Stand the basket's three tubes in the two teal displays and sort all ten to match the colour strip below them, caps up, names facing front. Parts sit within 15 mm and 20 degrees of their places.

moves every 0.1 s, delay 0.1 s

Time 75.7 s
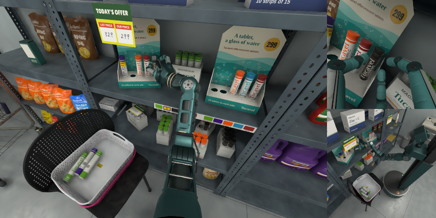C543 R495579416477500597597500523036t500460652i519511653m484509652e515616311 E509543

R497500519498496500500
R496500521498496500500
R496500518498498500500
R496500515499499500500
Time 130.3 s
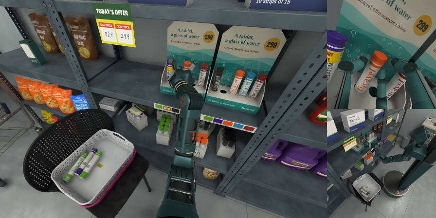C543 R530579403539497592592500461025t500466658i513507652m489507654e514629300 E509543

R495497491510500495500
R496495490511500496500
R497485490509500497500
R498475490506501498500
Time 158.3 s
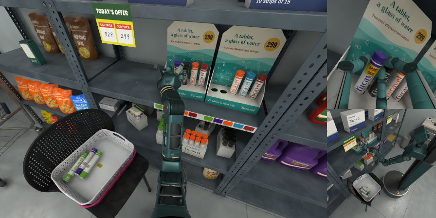C543 R519579404544484589590500456025t500466658i514508653m490506652e506633297 E509543

hold
hold
Rt500494499i504502500m497502500
Rt500496499
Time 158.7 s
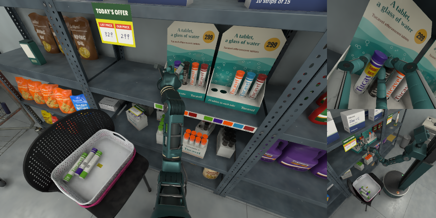C543 R519579404544484589590499456026t500464657i514508653m489506652e506633297 E509543

R500500500t500496499m497502500
Rt500494499i502501500m497502500
Rt500492499m499501500
Rt500491500
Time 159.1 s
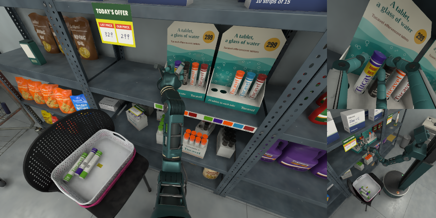C543 R519579404544484589590499456037t500456656i517510653m486508652e506633297 E509543

Rt500491500i499500500
Rt500494500
hold
hold
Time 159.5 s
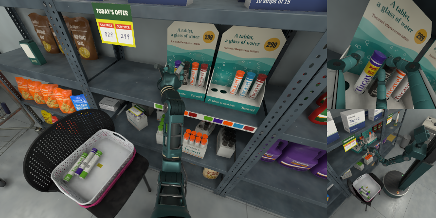C543 R519579405544484589590499456042t500448656i517510653m486508652e506633297 E509543

R495502490
R490503480
R486505474499500501500t500505499
R483506471497499502500t500506499
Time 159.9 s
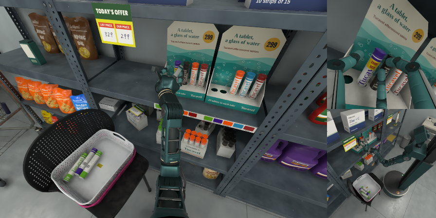C543 R515581397544485589590500456041t500449656i517510652m486508652e504637293 E509543

R476511469492498505500t500506498
R470515469487497508500t500505498
R465522474485496509500t500505498
R462527481484496509500t500504499
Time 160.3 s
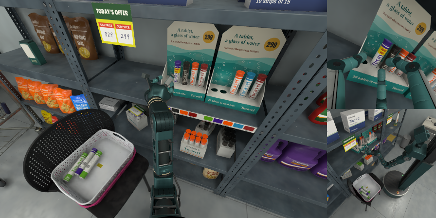C543 R503588385540504592592502460036t500457653i517510652m486508652e498640287 E509543

R460530485484496509500
R460529486484496510500
R460529485484496510500
R460528485484496509500
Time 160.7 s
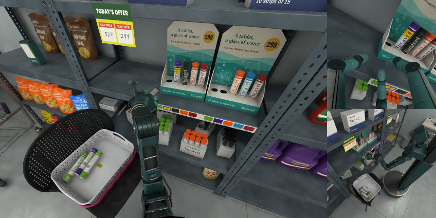C543 R485602378532531590593506465034t500459653i517510652m486508652e491641286 E509543

R460529486484495509500
R460529486484495510500
R460530486484496510500
R460530485484496510500
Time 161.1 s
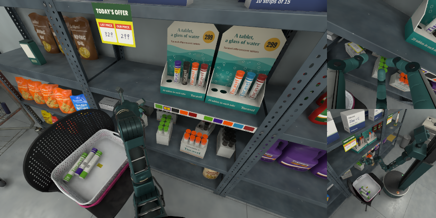C543 R469613372522552583594511468034t500459653i517510652m486508652e487640285 E509543

R460530485484495510500
R461529486484495509500
R461530486484495509500
R461530486484496510500
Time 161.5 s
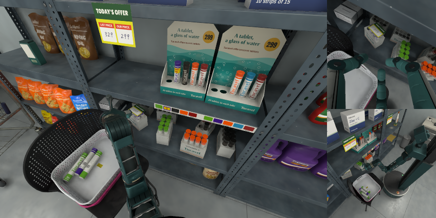C543 R452627366508572569594517471034t500459653i517510652m486508652e482640284 E509543

R461530486484496510500
R460529486485495510500
R461529486485495510500
R461530486484495510500
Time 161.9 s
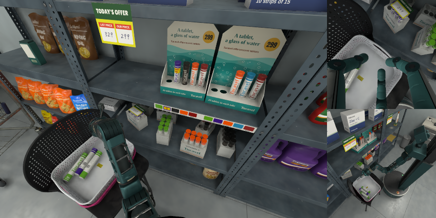C543 R434641359493586550593524472034t500459653i517510652m486508652e479640283 E509543

R461531486484496510500
R461530486485496510500
R462529487485496510500
R464528488486496509500
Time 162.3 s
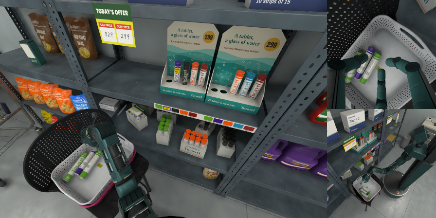C543 R414656352476594525591531471034t500459653i517510652m486508652e475638283 E509543

R472522490489497507500
R481515493492498505500
R491507496496498503500
R497502499
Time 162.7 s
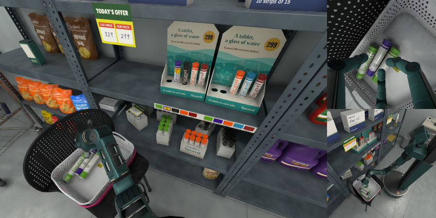C543 R405663348468594512589534471034t500459653i517510652m486508652e474637284 E509543

hold
hold
R507503495t500509500i511506500m486508501
R513507490t500508500i512507500m485509501
R514511489m488507500
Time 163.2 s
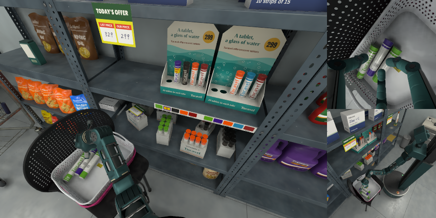C543 R407664346468594512589534471040t500464653i522512653m480512653e476639282 E509543

R512512490
R508514493
R504515497
R502516499
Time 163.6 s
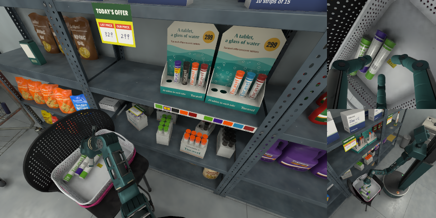C543 R411669343468594512589535471049t500467653i529516653m471516652e479642278 E509543

R500516500
R500516500
R500515500
R501512499
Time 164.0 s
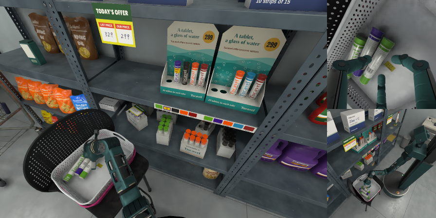C543 R411675343468594512589534471050t500467653i529517653m471517652e480643277 E509543

R502509499
R507504498
R512500497
R515499495
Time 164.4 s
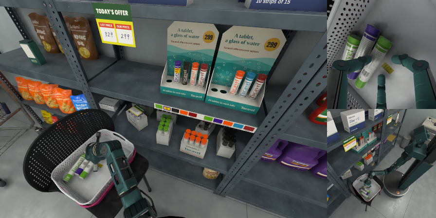C543 R413679342468594512589534471050t500467653i529517653m471517652e481644275 E509543

R515500495t500500499
R515502495
R514502496
R510498497
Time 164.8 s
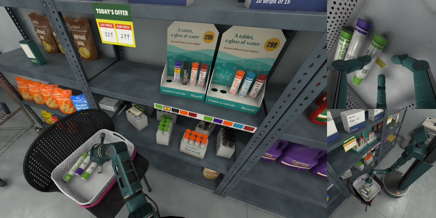C543 R419679340467594512589535471050t500466652i529517653m471517652e485646272 E509543

R503494499
R495492502
R490494503
R488499503
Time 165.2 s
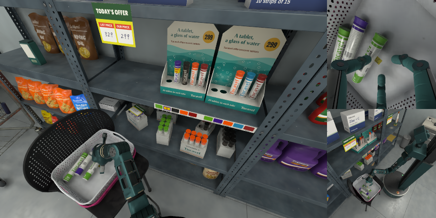C543 R421677340468594512589535471050t500466652i529517653m471517652e485647272 E509543

R489504504
R494507503
R500508500
R507504497
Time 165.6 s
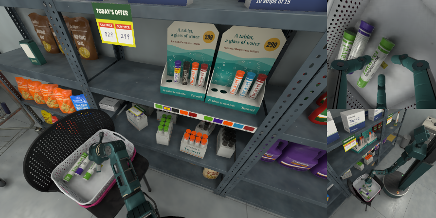C543 R417678341468594512589534471050t500466652i529517653m471517652e483645274 E509543

R512500496
R514499495
R515500495
R515501495
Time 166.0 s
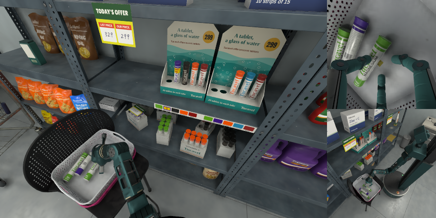C543 R421679340468594512589535471050t500466652i529517653m471517652e486647271 E509543

R514502496t500500501
R509502497
hold
R501498500t500502500
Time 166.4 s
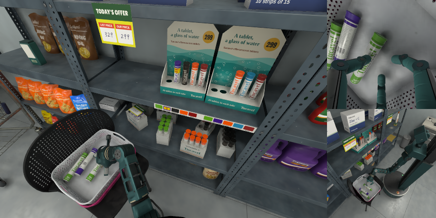C543 R426679338467594512589535471051t500465653i529517653m471517652e488648268 E509543

R501494501
R497493505499500498500
R493494510498500495500
R490495513498500493500
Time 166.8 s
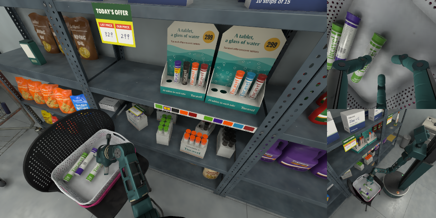C543 R426677339468594511590534471050t500467653i529517653m471517652e488648270 E509543

R489495513498500493500
R491496512498500494500
R493497510499500495500
R496498505
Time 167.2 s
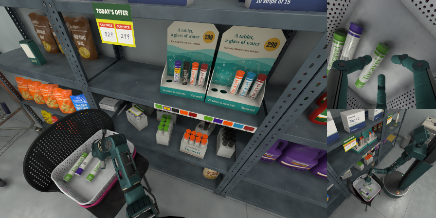C543 R422675344478597508592524470049t500467653i529517653m471517652e482643278 E509543

hold
hold
R500504499500502500500
R499509499500503500500
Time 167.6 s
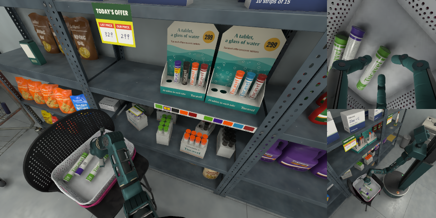C543 R421675345480598508593521470049t500467653i529517653m471517652e480641280 E509543

R499511499
R498511501500501500500
R498510501
R498509501
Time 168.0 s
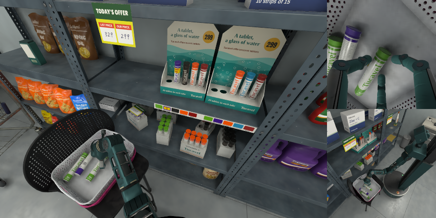C543 R421680345481598508592521467049t500467653i529517653m471517652e480642279 E509543

R499506500
R499502500
hold
Rt500500499
Rt500512500i492495500
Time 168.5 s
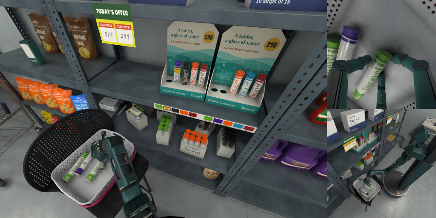C543 R420682345481598508592521467049t500467653i529517653m472516652e480642279 E509543

Rt500510501
Rt500510501m506496501
Rt500510501i491495499m506497502
Rt500510500i490494497
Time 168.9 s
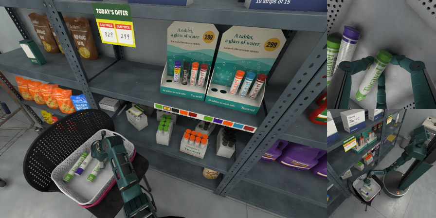C543 R420681346480598509592521467041t500473655i525514654m472516653e480642279 E509543

Rt500513499i488493496
Rt500515497i487492495
hold
Ri487492494m503498499
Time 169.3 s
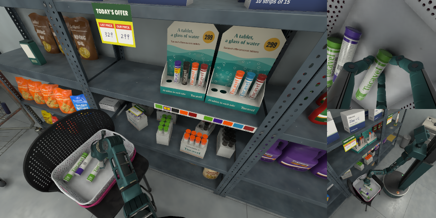C543 R420681346480598509592522467039t500474658i523513654m473515655e480642279 E509543

hold
hold
R501499499
R501493499
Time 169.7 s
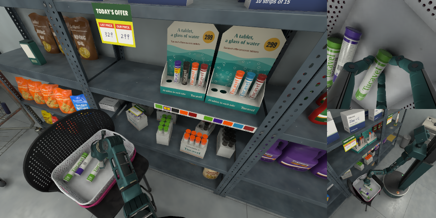C543 R420681346480598509592522467038t500474658i522513653m474515655e480642279 E509543

R502482500
R502470499
R503461499
R504458498
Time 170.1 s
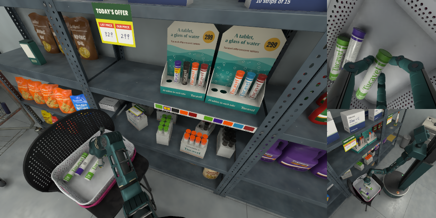C543 R421672345481598509592521467038t500474658i522513653m474515655e480642280 E509543

R504464499
R503475499
R502487500
hold
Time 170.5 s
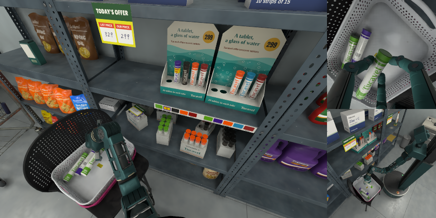C543 R422658345481598509592521467038t500474658i522513653m474515655e478639283 E509543

R500500500
hold
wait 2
R503492505503501501500
R506483512508501501500
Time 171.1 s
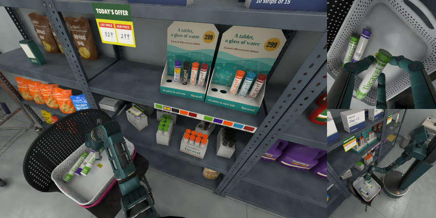C543 R423658345481598509592521467038t500474658i522513653m474515655e478639284 E509543

R509475518513502502500
R512470521516503502500
R514467522517503501500
R515465522518504501500
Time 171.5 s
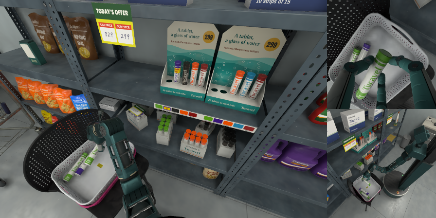C543 R427647353479593529590530469038t500474658i522513653m474515655e479639285 E509543

R516464521518504501500
R516464519518504501500
R517464518518505500500
R519464517518505499500
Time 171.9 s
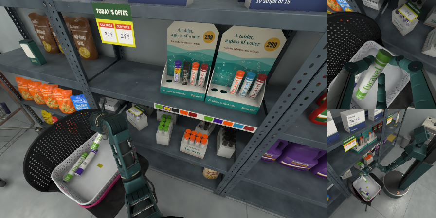C543 R435629364481580557588540473038t500474658i522513653m474515655e480638286 E509543

R520464515518505499500
R520463514518505499500
R521464512517506499500
R522464511517506498500
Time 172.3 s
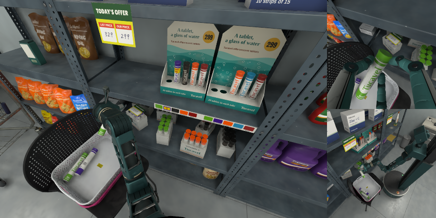C543 R443614370487564575587544478038t500474658i522513653m474515655e482638286 E509543

R523464510517507497500
R524465509517507496500
R525466508516507496500
R526467507516508495500
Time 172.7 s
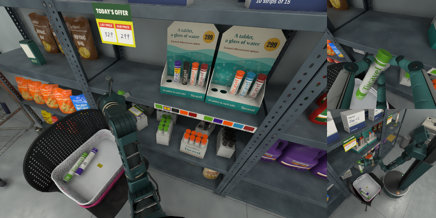C543 R455597375499541591587545480038t500474658i522513653m474515655e483638288 E509543

R527468506515509494500
R528471505514509493500
R528473504514510492500
R528476504513510491500
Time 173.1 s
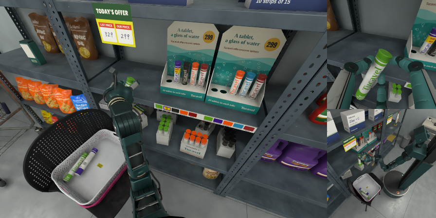C543 R467583378515520597589541478038t500474658i522513653m474515655e485637289 E509543

R528479504511510490500
R528482504510511489500
R528485504509512488500
R527488503507512488500
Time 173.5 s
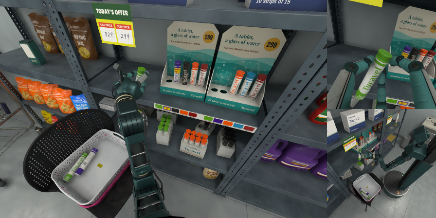C543 R479575379530503595590531470038t500474658i522513653m474515655e486637289 E509543

R526489503506511487500
R526490504505511487500
R527492507505512487500
R528492513504511487500
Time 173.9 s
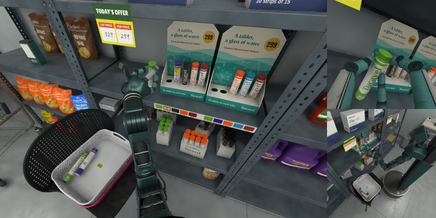C543 R491570381545488588589517457038t500474658i522513653m474515655e488637290 E509543

R527495527502508491500
R523497540501504495500
R520499545
R516500542
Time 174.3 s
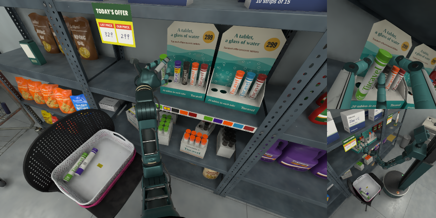C543 R502568394552479583585508448038t500474658i522513653m474515655e492634295 E509543

R510505529
R505510515
R501508506
hold
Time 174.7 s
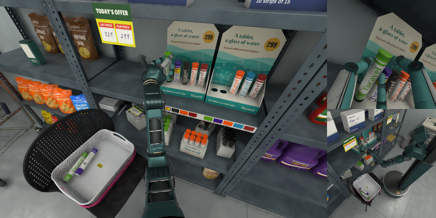C543 R506571404552479583585508449038t500474658i522513653m474515655e496630300 E509543

R500500500
hold
R500500500501500500500
R500500500501500499500
R501501500502500499500
